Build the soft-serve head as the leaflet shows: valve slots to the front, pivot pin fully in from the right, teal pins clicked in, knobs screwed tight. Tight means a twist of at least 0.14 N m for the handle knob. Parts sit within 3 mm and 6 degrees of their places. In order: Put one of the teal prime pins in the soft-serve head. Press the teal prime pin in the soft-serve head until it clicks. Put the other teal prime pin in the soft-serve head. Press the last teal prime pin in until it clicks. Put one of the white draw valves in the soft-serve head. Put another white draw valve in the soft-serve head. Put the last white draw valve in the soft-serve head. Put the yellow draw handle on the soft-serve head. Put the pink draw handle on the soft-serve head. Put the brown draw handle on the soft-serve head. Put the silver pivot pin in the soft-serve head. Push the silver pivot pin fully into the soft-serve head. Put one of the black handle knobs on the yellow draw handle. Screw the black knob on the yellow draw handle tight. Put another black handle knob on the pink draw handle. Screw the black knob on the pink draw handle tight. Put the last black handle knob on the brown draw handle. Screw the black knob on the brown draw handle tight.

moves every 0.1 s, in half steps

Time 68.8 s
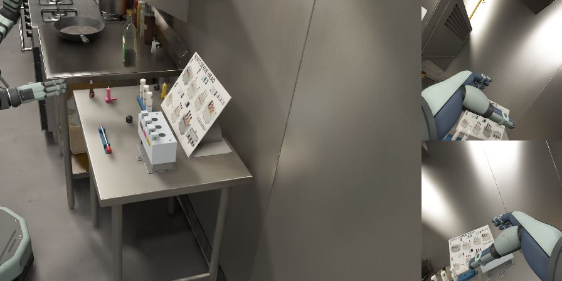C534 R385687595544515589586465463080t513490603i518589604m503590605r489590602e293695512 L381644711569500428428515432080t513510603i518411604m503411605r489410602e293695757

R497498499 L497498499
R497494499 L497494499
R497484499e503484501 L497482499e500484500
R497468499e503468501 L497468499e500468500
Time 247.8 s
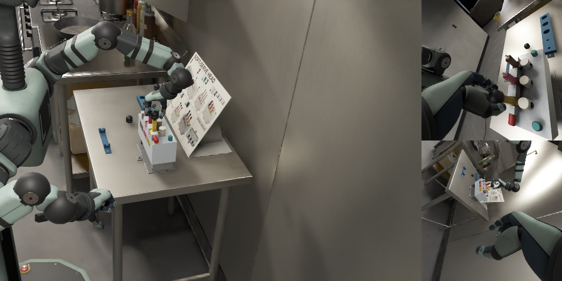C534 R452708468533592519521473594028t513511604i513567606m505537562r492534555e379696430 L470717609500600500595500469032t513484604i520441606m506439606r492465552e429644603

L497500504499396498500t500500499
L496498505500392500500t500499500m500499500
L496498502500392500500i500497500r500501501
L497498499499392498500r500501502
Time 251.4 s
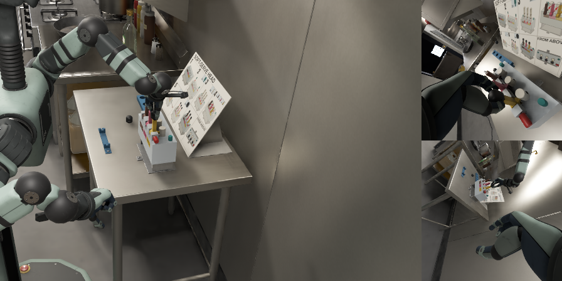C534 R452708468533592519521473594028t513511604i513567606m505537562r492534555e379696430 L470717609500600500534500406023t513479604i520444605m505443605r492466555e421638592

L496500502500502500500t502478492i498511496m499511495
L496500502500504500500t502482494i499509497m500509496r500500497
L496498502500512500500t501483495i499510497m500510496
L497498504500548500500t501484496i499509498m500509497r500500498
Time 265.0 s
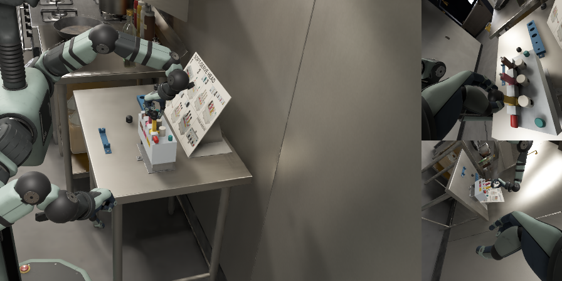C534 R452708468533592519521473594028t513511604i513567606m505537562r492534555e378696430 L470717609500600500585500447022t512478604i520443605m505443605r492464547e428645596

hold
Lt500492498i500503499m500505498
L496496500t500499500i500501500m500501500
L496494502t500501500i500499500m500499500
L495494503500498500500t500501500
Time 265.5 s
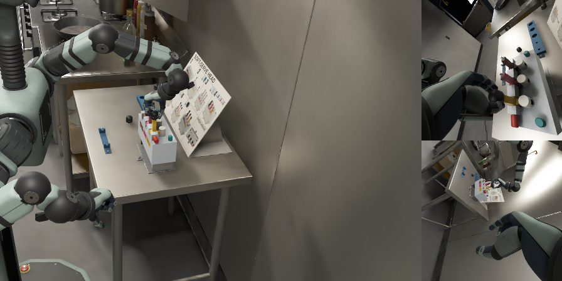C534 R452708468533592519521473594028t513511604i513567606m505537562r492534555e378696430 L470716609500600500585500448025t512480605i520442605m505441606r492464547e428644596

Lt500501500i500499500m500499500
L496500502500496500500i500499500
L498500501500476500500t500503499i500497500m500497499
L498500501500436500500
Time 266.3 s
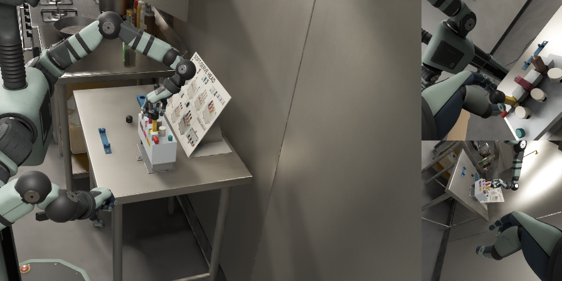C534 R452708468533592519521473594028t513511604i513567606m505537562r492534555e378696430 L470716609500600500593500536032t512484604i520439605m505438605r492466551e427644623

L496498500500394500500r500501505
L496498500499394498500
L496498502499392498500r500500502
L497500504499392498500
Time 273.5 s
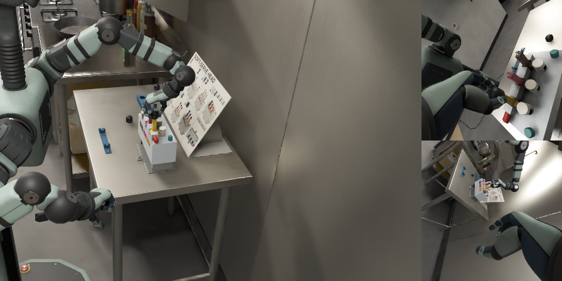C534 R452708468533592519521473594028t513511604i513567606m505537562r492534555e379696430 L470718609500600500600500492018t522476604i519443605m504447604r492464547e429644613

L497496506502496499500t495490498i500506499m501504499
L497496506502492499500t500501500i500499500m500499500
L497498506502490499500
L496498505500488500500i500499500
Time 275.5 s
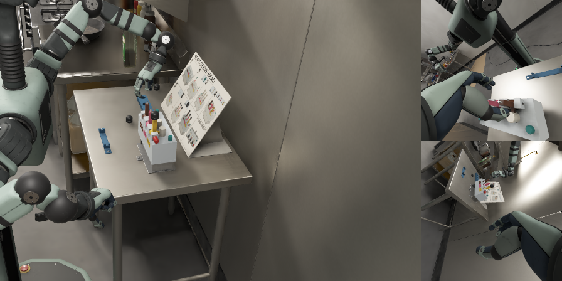C534 R452708468533592519521473594028t513511604i513567606m505537562r492534555e379696430 L456711641500600499548500588055t513494604i520427605m506427605r492466555e406637648

L472514566500442500500
L475526559500444500500
L479540553500444500500
L480550547502442499500e458516539
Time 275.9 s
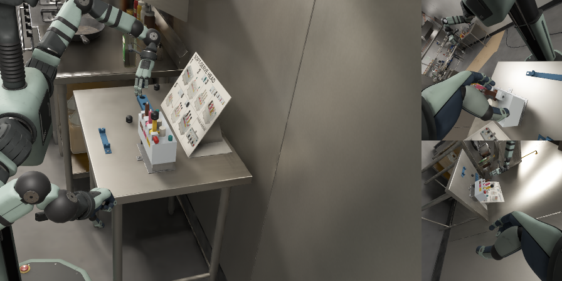C534 R452708468533592519521473594028t513511604i513567606m505537562r492534555e379696430 L452718653500600499508501600055t513494604i520427605m506427605r492466555e396638657

L479556546502442499500
L478556544500444500500
L478556544500444500500
L479556546500444500500
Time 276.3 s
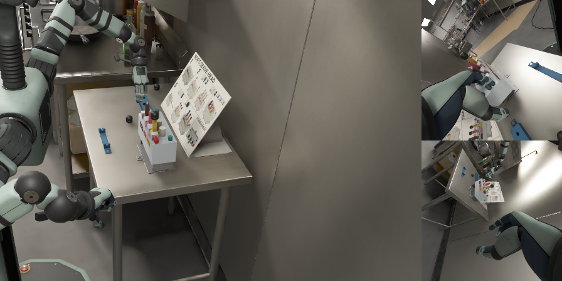C534 R452708468533592519521473594028t513511604i513567606m505537562r492534555e379696430 L448731662500600499466501594055t513494604i520427605m506427605r492466555e387643665

L479556546500442500500e471518523
L480556543500442500500e486510512
L480556543502444499500e501508506
L480556543502444499500e509508504
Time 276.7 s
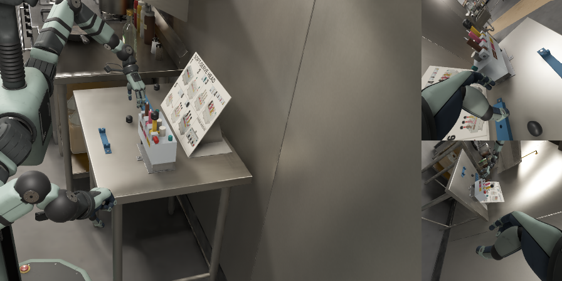C534 R452708468533592519521473594028t513511604i513567606m505537562r492534555e379696430 L444743672500600499430500571055t513494604i520427605m506427605r492466555e383646669

L481556545500442500500e518512504
L481556545500442500500e525516504
L482554542500446500500e526520506
L483550539502448499500e515522510
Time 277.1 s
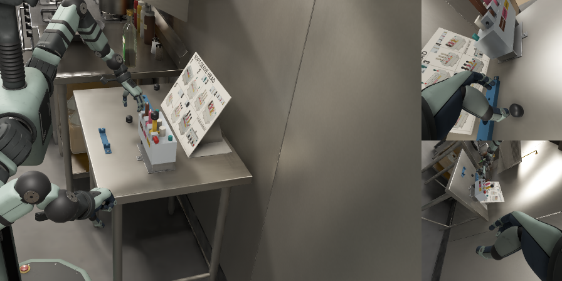C534 R452708468533592519521473594028t513511604i513567606m505537562r492534555e379696430 L440755681500600499407500537055t513494604i520427605m506427605r492466555e387649670

L485540531502458499500e502522512
L486528521500472500500
L492514511500486500500
hold
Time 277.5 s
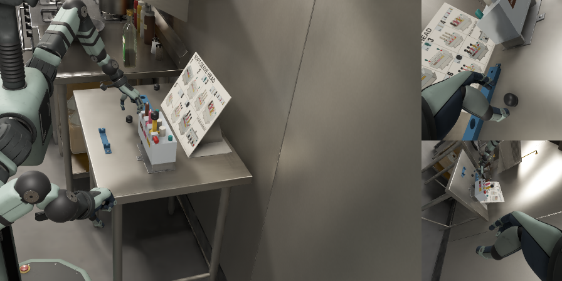C534 R452708468533592519521473594028t513511604i513567606m505537562r492534555e379696430 L438760685500600499402500519055t513494604i520427605m506427605r492466555e387652672

hold
hold
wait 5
L500500500
hold
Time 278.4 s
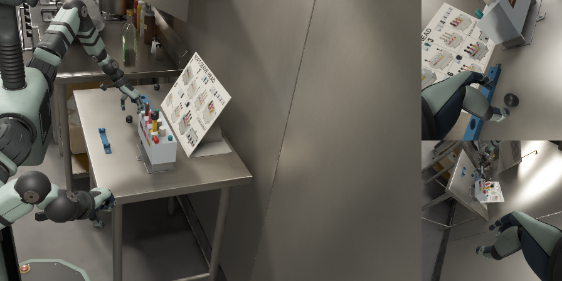C534 R452708468533592519521473594028t513511604i513567606m505537562r492534555e379696430 L438760685500600499402500519055t513494604i520427605m506427605r492466555e387652672

hold
hold
L494512497t500496500i500503500m500503500
L490524494t500494500i500505500m500505500
L488532495i500505500
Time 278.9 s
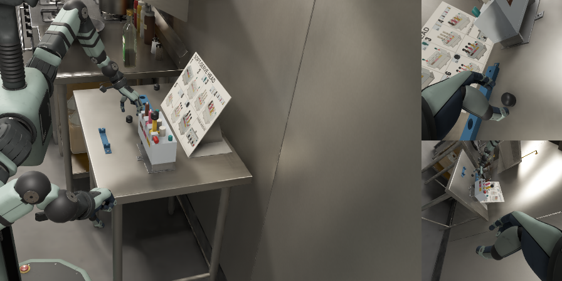C534 R452708468533592519521473594028t513511604i513567606m505537562r492534555e379696430 L438763684500600499402500519050t513492604i520429605m506429605r492466555e388654673

L491534496t500495500i500505500m500505500
L495530498t500496500i500505500m500505500
L497526499t500496500i500505500m500505500
L497514499t499496500i500505500m500505500
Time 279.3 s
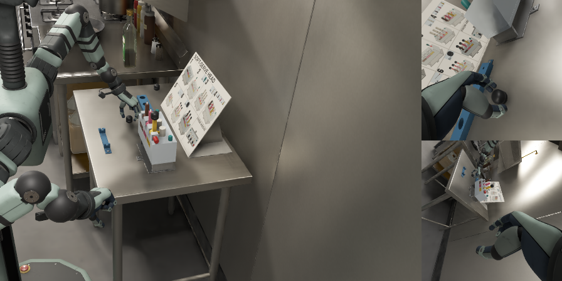C534 R452708468533592519521473594028t513511604i513567606m505537562r492534555e379696430 L437770684500600499402500519038t513486604i520435605m506435605r492466555e388660675

L497504499t499496500i500505500m500505500
Li500505500m500505500
Lt500496500i500505500m500505500
Li500505500m500505500
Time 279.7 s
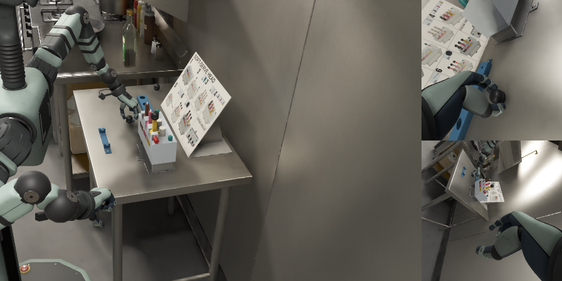C534 R452708468533592519521473594028t513511604i513567606m505537562r492534555e379696430 L436770684500600499402500519029t512483604i520441605m505441605r492466555e388660676

Lt500496500i500505500m500505500
Lt500496500i500505500m500505500
Lt500498500i500502500m500501500
Lt501491498i499504498m500503498r500500499
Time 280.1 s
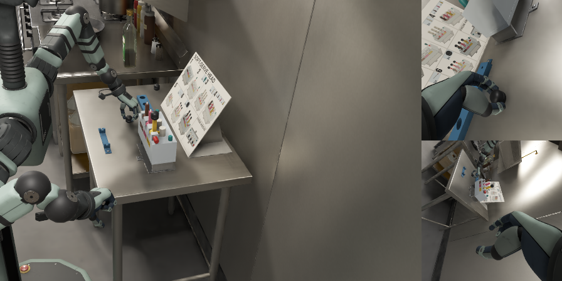C534 R452708468533592519521473594028t513511604i513567606m505537562r492534555e379696430 L437770684500600499402500519024t512482605i520444606m506445606r492466555e388660676

Lt502484496i499506498m499506497r500500497
L500496500500498500500t502482495i499508497m499508496
L503480496500496500500i499509498m499509497
L509458488500492500500r500500498
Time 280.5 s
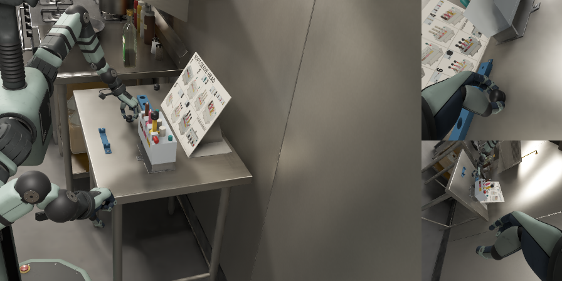C534 R452708469533592519521473594028t513511604i513567606m505537562r492534555e379696430 L437769684500600499402500518022t513479604i520445605m505445605r492466552e388659675

L524436473500484500500r500500498
L537420459500476500500r500500498e526424444
L543412454500470500500e535416426
L546410450500468500500r500500498e543416408
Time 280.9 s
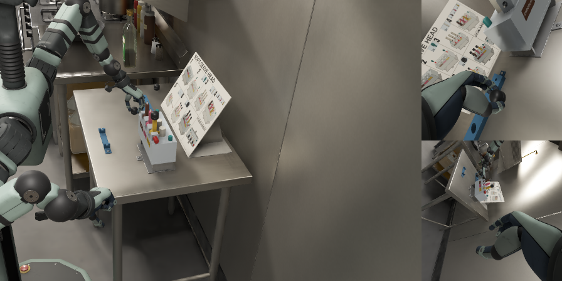C534 R452708468533592519521473594028t513511604i513567606m505537562r492534555e379696430 L444753676500600499400500502022t513480604i520445605m505445605r492466550e393643664

L546410450500466500500e534420399
L547410449500466500500
L546410452500468500500t501483495i498509497r500499498
L546410452500468500500
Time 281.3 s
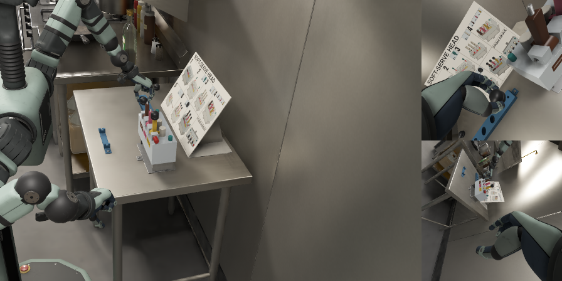C534 R452708468533592519521473594028t513511604i513567606m505537562r492534555e379696430 L455734666500600500403500478022t513480604i520445605m505445605r492466548e397628642

L546410452500466500500
L547414449500466500500
L548430435500466500500
L550452420500464500500
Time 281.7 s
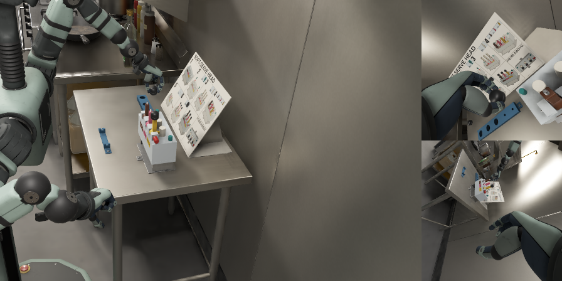C534 R452708468533592519521473594028t513511604i513567606m505537562r492534555e379696430 L464718656500600500410500457022t513480604i520445605m504445605r492465547e397620618

L545474407500464500500
L534490399499464498500e513512408
L503492405499466498500e489504431
L470486416499468498500e465494457
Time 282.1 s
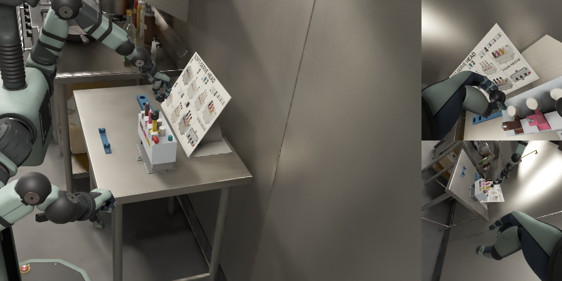C534 R452708468533592519521473594028t513511604i513567606m505537562r492534555e379696430 L473713633500600500426500433022t513480604i520445605m504445605r492465547e399621598

L456486440500474500500e463490482
L460488465500482500500t500483495m501508497r500499499e471490498
L478494485e488494502
L494500497498498501500
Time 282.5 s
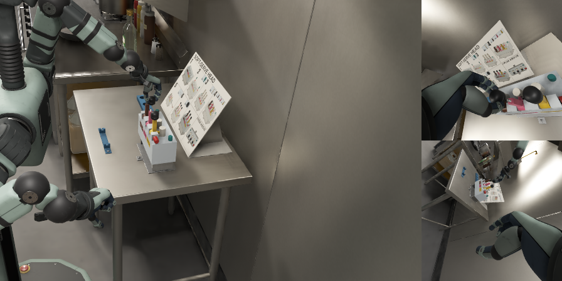C534 R452708468533592519521473594028t513511604i513567606m505537562r492534555e379696430 L465710623500600500436500424022t512480604i520445605m505445605r492464547e392619596

hold
hold
hold
hold
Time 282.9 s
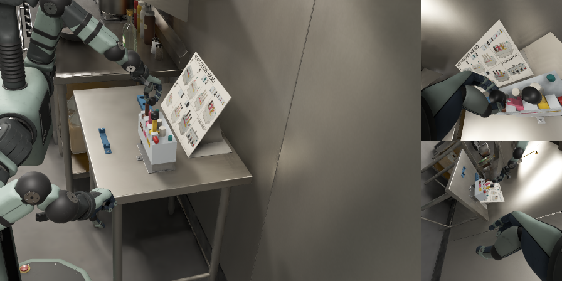C534 R452708468533592519521473594028t513511604i513567606m505537562r492534555e379696430 L466710623500600499436499423022t511480604i520445605m506445605r492464546e392619597

hold
hold
hold
hold
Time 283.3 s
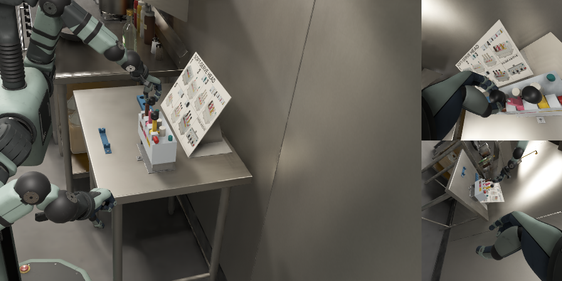C534 R452708468533592519521473594028t513511604i513567606m505537562r492534555e379696430 L466710623500600499436499423022t511480604i520445605m506445605r492464546e392619597

Lt503483496m499508497
hold
hold
L494508501498500496500
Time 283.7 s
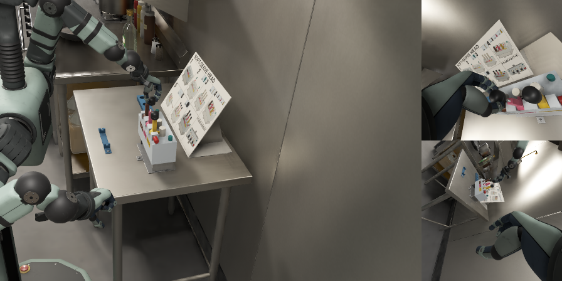C534 R452708468533592519521473594028t513511604i513567606m505537562r492534555e379696430 L465710623500600499436499423022t512480604i520445605m505445605r492464546e392619597

L491518500499500494500e505500513
L491522500e511502519
L494520501499500498500e515504515
L498518501e516504507
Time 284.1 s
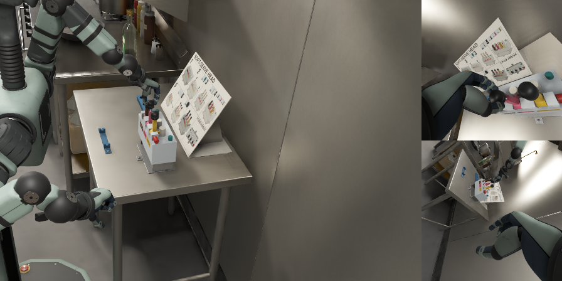C534 R452708468533592519521473594028t513511604i513567606m505537562r492534555e379696430 L465714623503600499436501423022t512480604i520445605m505445605r492464546e394619600

L498516501
hold
L498510501500500500500
hold
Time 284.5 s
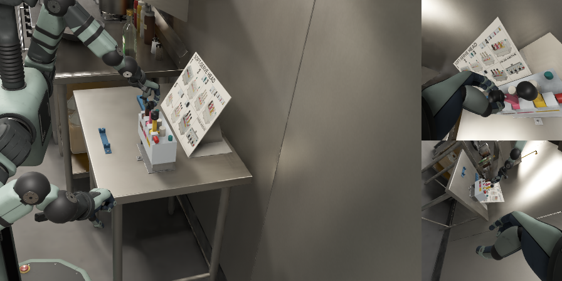C534 R452708468533592519521473594028t513511604i513567606m505537562r492534555e379696430 L465715623503600499436501423021t512480604i520446605m505445605r492464546e395620600

L496508502
Li499507499
hold
hold
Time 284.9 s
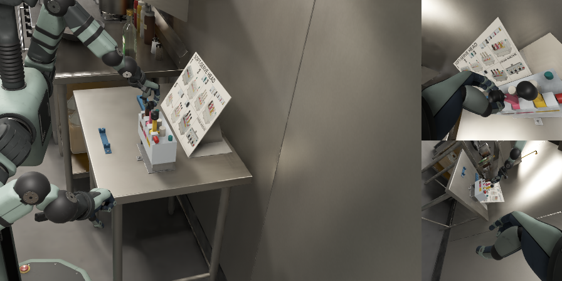C534 R452708468533592519521473594028t513511604i513567606m505537562r492534555e379696430 L465715623504600499436501423021t512480604i520446605m505445605r492464546e395620600

L498500501
L496494502
L498492501496500505500
L499490503492500507500
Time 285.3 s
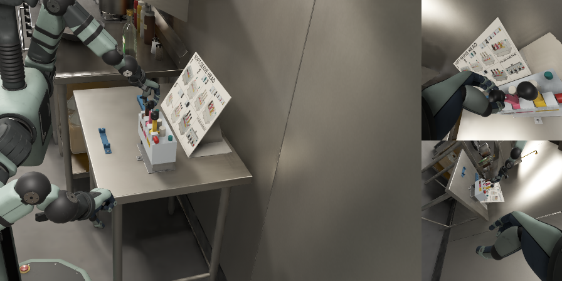C534 R452708468533592519521473594028t513511604i513567606m505537562r492534555e379696430 L465715623503600498436500423022t512480604i520445606m505445605r492464546e394619601

L500492504487500509500
L498496505483500511500
L498500505482500512500
L501500506483500514500
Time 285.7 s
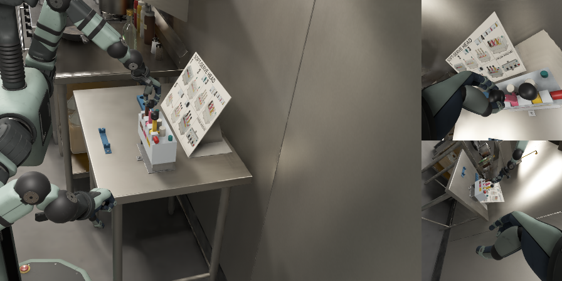C534 R452708468533592519521473594028t513511604i513567606m505537562r492534555e379696430 L465714623495599488436488424022t513479604i520445606m505445605r492464546e394619608

L502500504481500515500
L502500504481500515500
L500500504482500512500
L500500504482500512500
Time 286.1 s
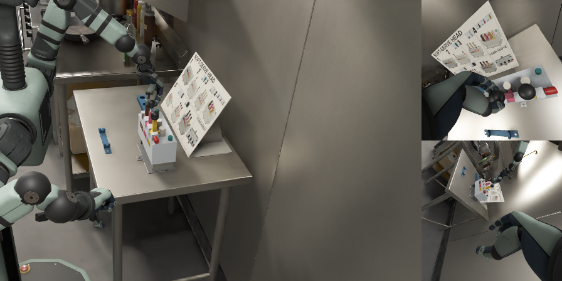C534 R452708468533592519521473594028t513511604i513567606m505537562r492534555e379696430 L465714623485596475438471427022t513479604i520445606m505445605r492464546e397620615

L498502505483500511500
L500502504485500510500t500483495i499508497
L499500503
L498498501496500502500
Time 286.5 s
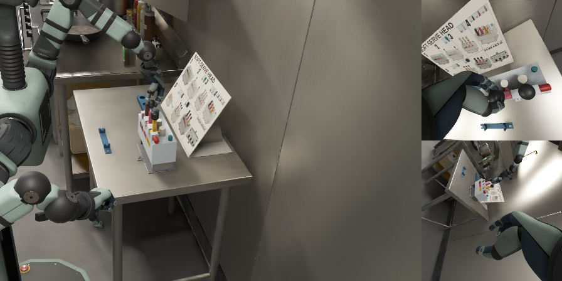C534 R452708468533592519521473594028t513511604i513567606m505537562r492534555e379696430 L466714623477591464441458431021t512479604i520446605m505445605r492464546e399621620

hold
L496498502500500500500
hold
hold
hold
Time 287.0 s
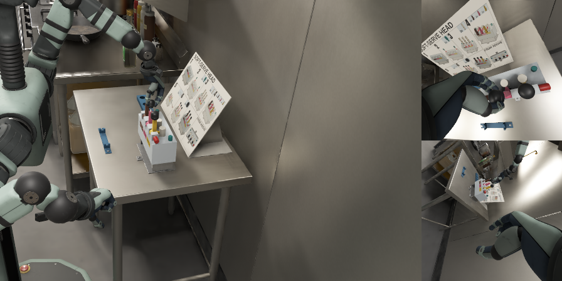C534 R452708468533592519521473594028t513511604i513567606m505537562r492534555e379696430 L465714623477590464442457431021t512479604i520446605m505445605r492464546e399621620

L497500499509500500500
L498498496518500499500
L498498496522500499500
L498498496523500501500
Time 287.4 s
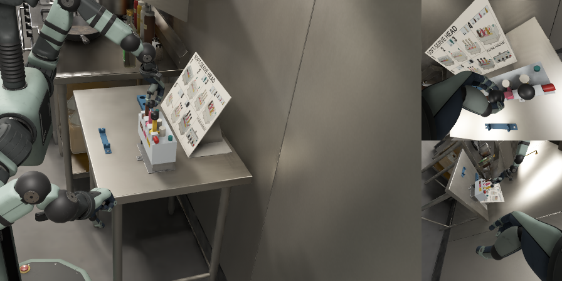C534 R452708468533592519521473594028t513511604i513567606m505537562r492534555e379696430 L465714623477594473441465427021t512479604i520446605m505445605r492464546e399621614

L497498499523500501500
L497498499522500499500
L497500499522500499500
L497498499525500500500
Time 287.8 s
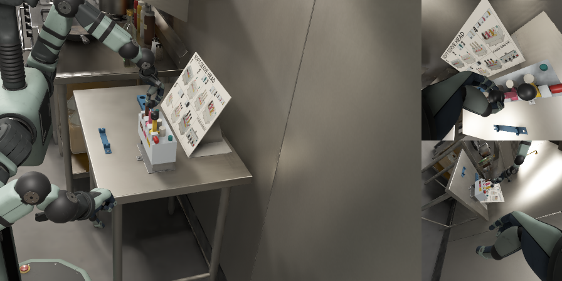C534 R452708468533592519521473594028t513511604i513567606m505537562r492534555e379696430 L465714623477597490442478422021t512479604i520446605m505445605r492464546e401622603

L499498498525502500500e511510458
L498498496523502501500e511510471
L497500499522500499500t502483495m500509496e514512476
L497500499522500499500e514514476
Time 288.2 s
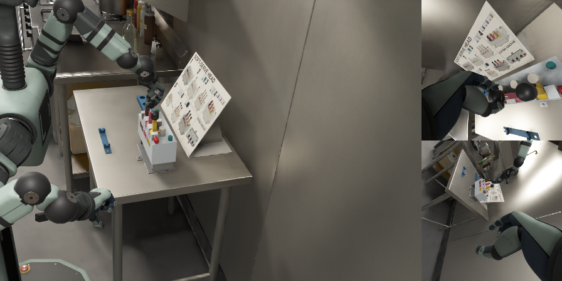C534 R452708468533592519521473594028t513511604i513567606m505537562r492534555e379696430 L466713622477597507441492420021t512479604i520446605m505445605r492464546e403624596

L497500499522500499500e516514480
L497500499521500500500e515514482
L497500499
hold
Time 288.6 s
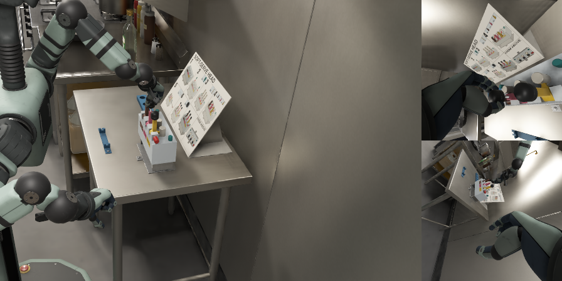C534 R452708468533592519521473594028t513511604i513567606m505537562r492534555e379696430 L465714622476595520441502419021t512479604i520446605m505445605r492464546e405626593

hold
hold
hold
hold
hold
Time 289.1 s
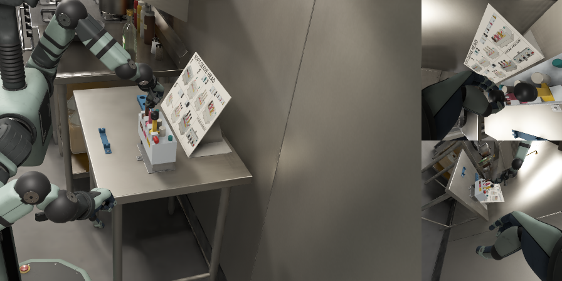C534 R452708468533592519521473594028t513511604i513567606m505537562r492534555e379696430 L466714622476595520441503419021t512479604i520446605m505445605r492464546e405626593

L498504501501500497500e506502503
L497510499e512502509
L496512502e514504513
L496510502e513504511
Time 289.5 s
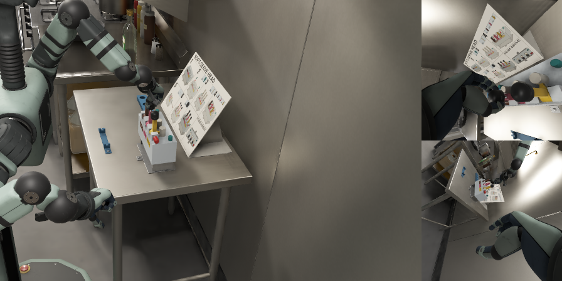C534 R452708468533592519521473594028t513511604i513567606m505537562r492534555e379696430 L466715622477595521441504419021t512479604i520446605m505445605r492464546e407626594

L496510502e513504511
L498510501e513506511
hold
hold
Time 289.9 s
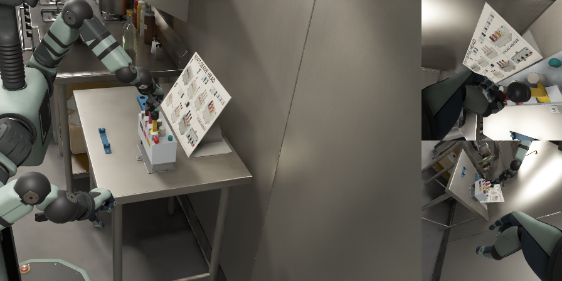C534 R452708468533592519521473594028t513511604i513567606m505537562r492534555e379696430 L466717622478595520441504419021t512479604i520446605m505445605r492464546e409627597

hold
hold
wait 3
L496504502500516500500e499494523
L496504502500534500500
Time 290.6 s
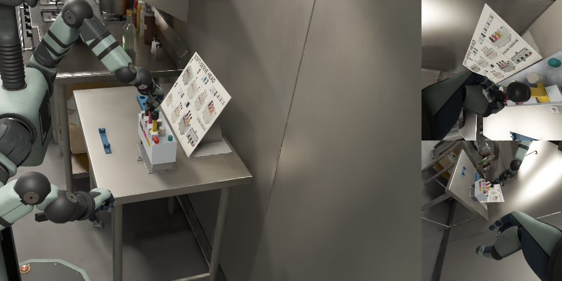C534 R452708468533592519521473594028t513511604i513567606m505537562r492534555e379696430 L466717622478595521440504420021t512479604i520446605m505445605r492464546e409627599

L496504502500540500500e484486534
L496504500500540500500t503483495
L496504500498542501500
L497504499498542501500
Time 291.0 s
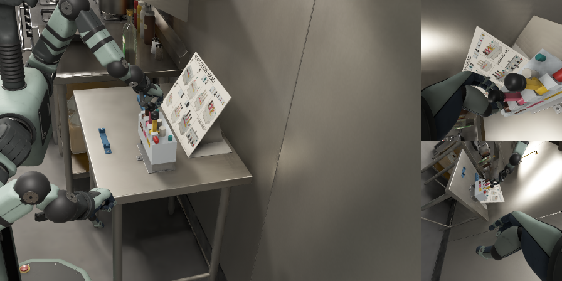C534 R452708468533592519521473594028t513511604i513567606m505537562r492534555e379696430 L466717622486595527418504443021t512479604i520446605m505445605r492464546e404623606

L496504502500540500500
L496504502500540500500
L496504500498542501500
L496504500498542501500
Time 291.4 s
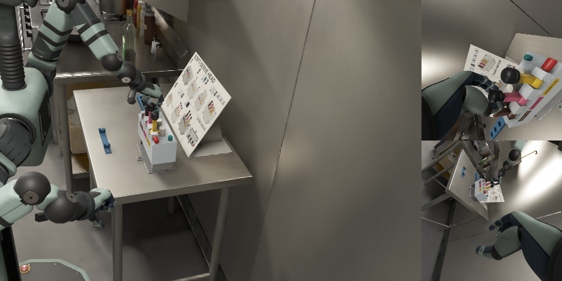C534 R452708468533592519521473594028t513511604i513567606m505537562r492534555e379696430 L466717621493595530406504466021t512479604i520446605m505445605r492464546e399621613

L496504502500540500500
L496504502500540500500
L496504500498540501500
L496504500498538501500
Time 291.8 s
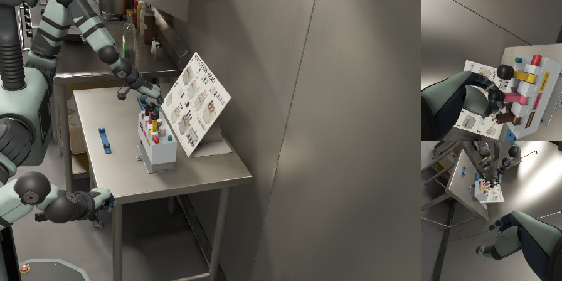C534 R452708468533592519521473594028t513511604i513567606m505537562r492534555e379696430 L466717621502595530400503498021t513479604i520446605m505445605r492464546e395621624

L496504502500526500500
hold
hold
hold
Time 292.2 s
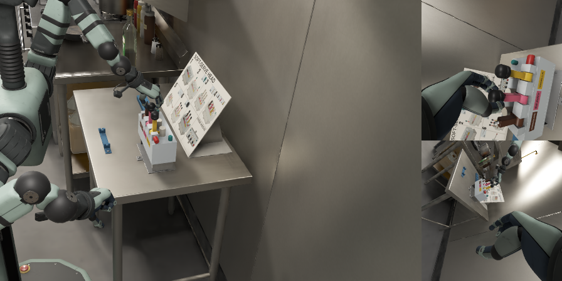C534 R452708468533592519521473594028t513511604i513567606m505537562r492534555e379696430 L465717621506595530400503509021t513479604i520446605m505445605r492464546e393621629

Lt501492498i499504499m500505498
L497504504497500499500t500501500i500501500m500501500
Li500499500m500499500
L496502505496498502500
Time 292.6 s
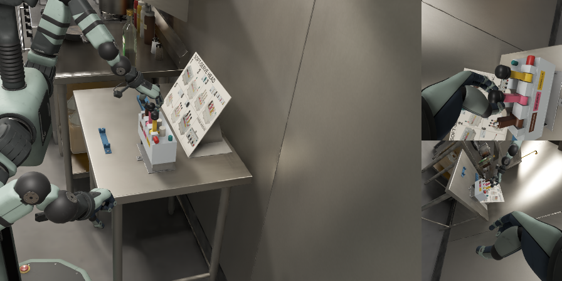C534 R452708468533592519521473594028t513511604i513567606m505537562r492534555e379696430 L466717621506596529400504509024t512482604i520446605m505444605r492464546e393621630

L496502505496498502500t501500500i500498500m500498500
L497498504493496499500i500498500
L497496504487494501500t500504500i500496500m500495500
L497494506479492503500m500496500
